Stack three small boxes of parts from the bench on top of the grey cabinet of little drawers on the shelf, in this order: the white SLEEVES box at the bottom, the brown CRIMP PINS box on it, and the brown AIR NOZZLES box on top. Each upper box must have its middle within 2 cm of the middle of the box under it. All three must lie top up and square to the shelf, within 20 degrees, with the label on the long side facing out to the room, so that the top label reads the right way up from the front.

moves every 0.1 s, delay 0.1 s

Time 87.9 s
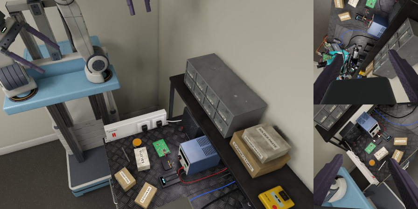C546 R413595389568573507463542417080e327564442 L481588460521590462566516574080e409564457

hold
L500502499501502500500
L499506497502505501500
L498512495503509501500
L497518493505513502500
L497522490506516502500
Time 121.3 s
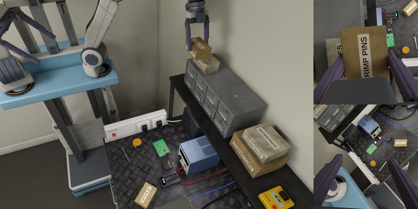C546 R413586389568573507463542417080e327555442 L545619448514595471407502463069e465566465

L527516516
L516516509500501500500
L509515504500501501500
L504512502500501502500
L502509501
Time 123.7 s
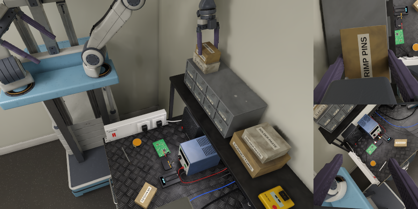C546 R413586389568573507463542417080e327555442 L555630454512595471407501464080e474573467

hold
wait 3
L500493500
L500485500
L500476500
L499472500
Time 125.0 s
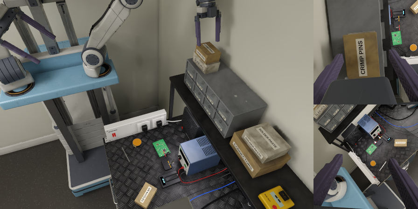C546 R413586389568573507463542417080e327555442 L551616450514595472406503466080e469568464

L462504455508515499500
L463511451509518497500
L465516449508519496500
L469522449507520495500
L471526450506521495500
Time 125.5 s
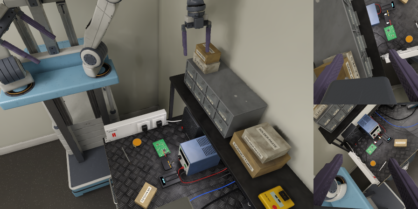C546 R413586389568573507463542417080e327555442 L535619429511597481401510490080e455561456

L473531451505521495500
L474535453504520496500
L474539455503520497500
L475542457502519497500
L476545459501518498500
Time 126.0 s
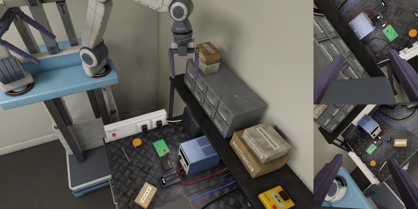C546 R413586389568573507463542417080e327555442 L523634408512598484404516522080e450560449

L476547461501517498500
L477549463500516499500
L477551465500515500500
L478552466499513501500
L478552467499512501500
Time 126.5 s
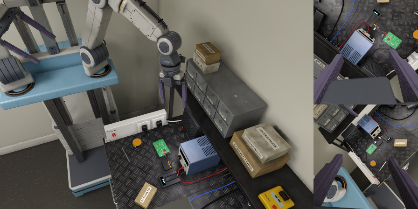C546 R413586389568573507463542417080e327555442 L513656391510598483413517546080e453564440

L479553468499511501500
L479554469499510501500
L479555471499508502500
L480555471499506503500
L480556472498505503500
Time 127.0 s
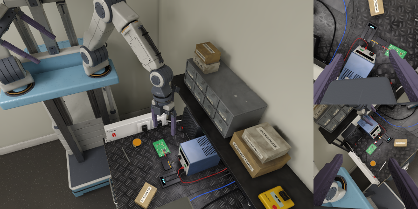C546 R413586389568573507463542417080e327555442 L504681377505598481421515559080e460573427

L481556472498504503500
L481557474498503503500
L482557474499501504500
L482558475499500504500
L483558476499499504500
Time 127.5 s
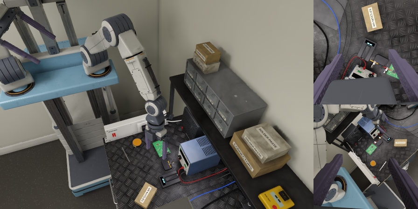C546 R413586389568573507463542417080e327555442 L495706364498598479423512562080e466589412

L483559477498498505500
L484559478498497505500
L485561479498496506500
L487561481498495506500
L488562483497494507500
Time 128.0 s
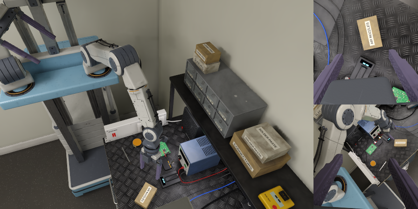C546 R413586389568573507463542417080e327555442 L488733354491597477420507559080e470613400

L489561485497493507500
L491558487496493507500
L493553490496494506500
L496545493496496505500
L497537496497497503500
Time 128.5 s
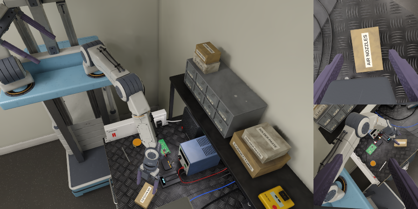C546 R413586389568573507463542417080e327555442 L484759348484594471414501551080e472638397

L499527498498498502500
L499518499498498501500
L500509499
hold
hold
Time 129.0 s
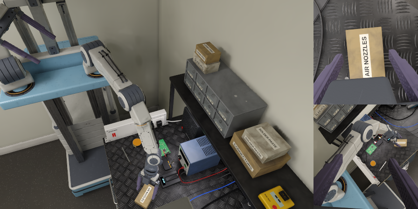C546 R413586389568573507463542417080e327555442 L483769347482593468412500548080e472647398

hold
L500501500
L500504500
L500506500
L500507500
L500506499
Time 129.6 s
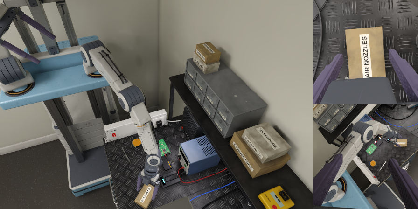C546 R413586389568573507463542417080e327555442 L483771347482593468412500548080e472649398

L500506500
L500507500
L500507500
L500507500
L500506500
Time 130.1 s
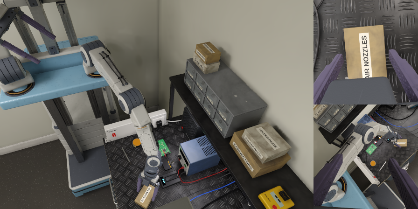C546 R413586389568573507463542417080e327555442 L483774347482593468412500548080e471652399

L500507500
L500507500
L500507499
L499507500
L500505500
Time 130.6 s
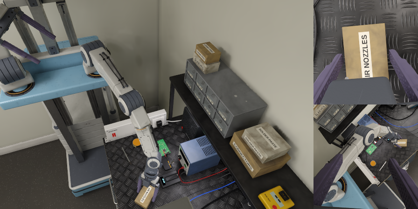C546 R413586389568573507463542417080e327555442 L483777347482593468412500548080e471656399

hold
hold
hold
L500500500500500500487
hold
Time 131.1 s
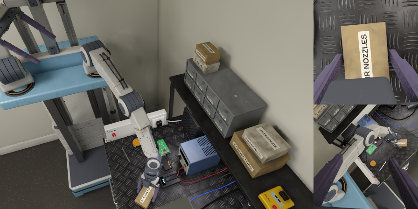C546 R413586389568573507463542417080e327555442 L484778347482593468412500548072e471657400

hold
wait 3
L500493500
L500485500501501501500
L500471501501502502500
L501460503502503502500
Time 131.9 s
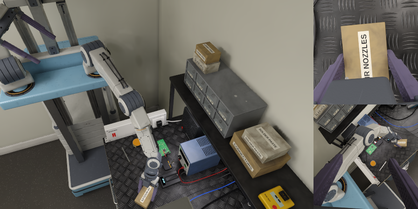C546 R413586389568573507463542417080e327555442 L483775347482593468413499549069e472652399

L503448506502504502500
L504440509502506502500
L506436512501508502500
L507435514501509501500
L509435517501509501500
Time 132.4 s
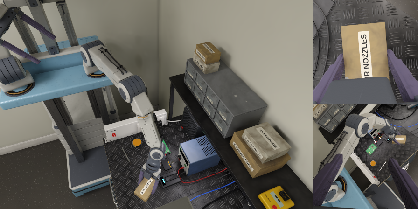C546 R413586389568573507463542417080e327555442 L485750350477593472417496556069e475627400

L510436518501509501500
L512437521500508501500
L513438522500507500500
L515438523500506500500
L515439524
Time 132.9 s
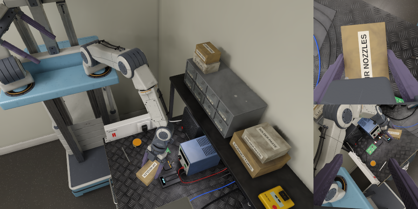C546 R413586389568573507463542417080e327555442 L490722359473593475425496566069e475603409

L516440525501503501500
L516440526
L517441526501500500500
L518441526500498500500
L518442527500496500500
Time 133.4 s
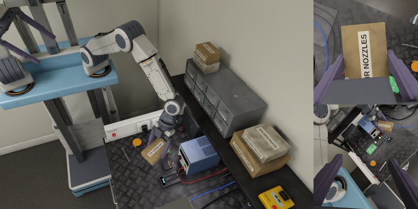C546 R413586389568573507463542417080e327555442 L497695370472593476427495568069e473586422

L519442527500495500500
L518442528500493500500
L519442528500492500500
L519443529500491500500
L520443529500489500500
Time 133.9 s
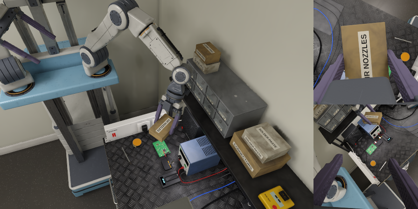C546 R413586389568573507463542417080e327555442 L506669383475593473420496560069e467573436

L521444530500488500500
L521444531500487500500
L522446532500486500500
L522446533500484500500
L523448534499483499500
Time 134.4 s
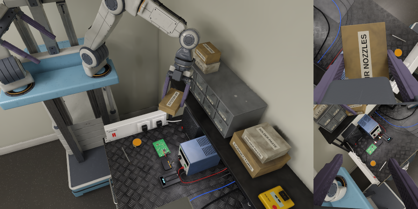C546 R413586389568573507463542417080e327555442 L515644397481593469410496543069e462566447

L524449536499482499500
L525452539499481499500
L526454542499480499500
L527459545500479499500
L528463548500479498500
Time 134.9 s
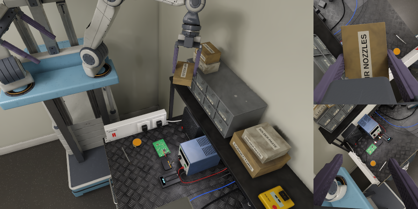C546 R413586389568573507463542417080e327555442 L526622414493593463401498515069e459563455

L530469551500478498500
L532476554500478499500
L534484556500478499500
L536491555500479498500
L537499550500482497500
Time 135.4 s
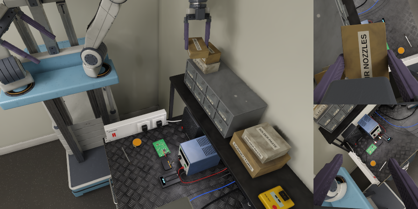C546 R413586389568573507463542417080e327555442 L540611438507593463402500481069e464565463

L536506542500485497500
L531513531501490498500
L523517520501494500500
L515517511
L508515505500499502500
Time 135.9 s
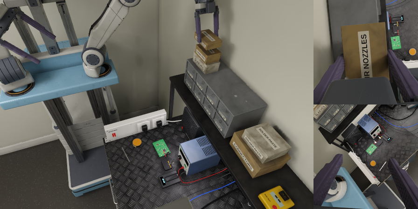C546 R413586389568573507463542417080e327555442 L553615453516593466407502464069e473571468

L504511502500500502500
L502508501
L501505500
hold
hold
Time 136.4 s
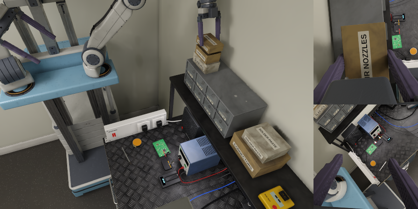C546 R413586389568573507463542417080e327555442 L555619454514593466407500464069e475573469

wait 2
L500502500
L500504500
L499505500
L499505500
L499504500
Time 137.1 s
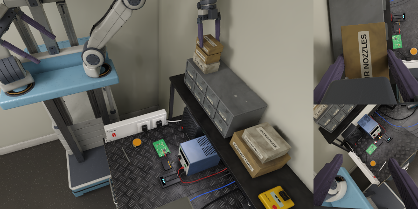C546 R413586389568573507463542417080e327555442 L555621454514593466407500464069e474573469

L500503500
L500502500
L500503500
L500503500
L500504500500500500497
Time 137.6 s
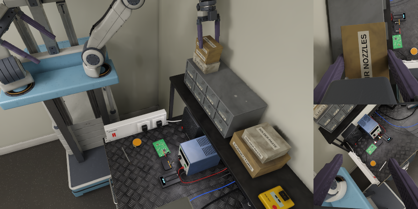C546 R413586389568573507463542417080e327555442 L555622454514593466407501464069e474572469

L500500500
hold
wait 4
L500500500500500500511
hold
hold
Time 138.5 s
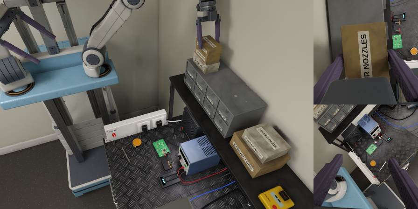C546 R413586389568573507463542417080e327555442 L555622454514593466407500464080e474572469

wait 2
L500495500
L500489500
L500480500
L500473500
L500469499
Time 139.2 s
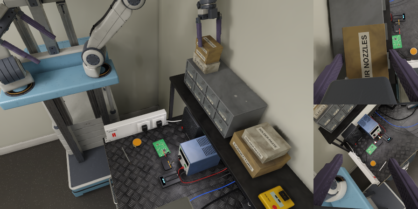C546 R413586389568573507463542417080e327555442 L555617454514593466407501464080e475573469

L499467499
L493469497
L484472494
L471476489
L459481485
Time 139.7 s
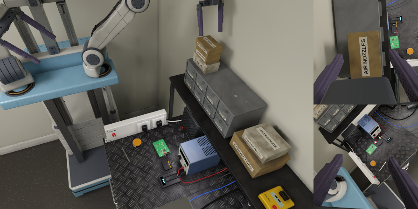C546 R413586389568573507463542417080e327555442 L552604453514593466407501464080e474573468

L452488483
L449493482
L456497484
L466499488
L480500493500500501500
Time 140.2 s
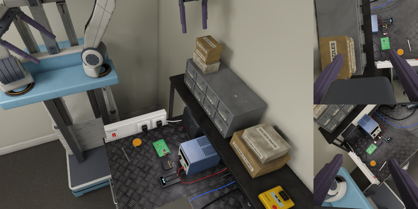C546 R413586389568573507463542417080e327555442 L532599445514593466407501464080e451559464

L490500496
hold
hold
hold
hold
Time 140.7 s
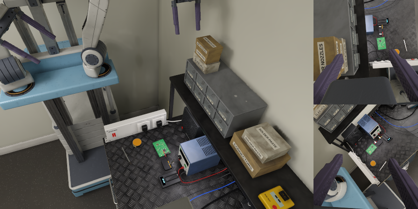C546 R413586389568573507463542417080e327555442 L528599443514593466407500464080e448558464

hold
hold
hold
hold
hold
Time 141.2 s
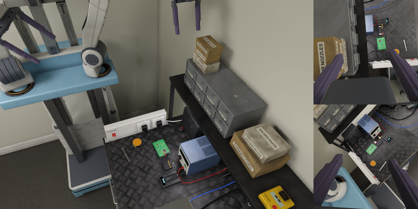C546 R413586389568573507463542417080e327555442 L528599443513593466407500464080e449558464

hold
hold
hold
hold
hold
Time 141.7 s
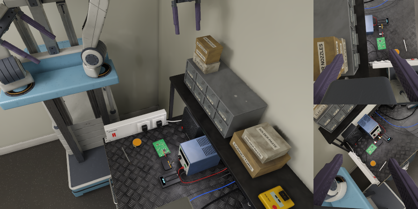C546 R413586389568573507463542417080e327555442 L528599443513593466407500464080e449558464

done
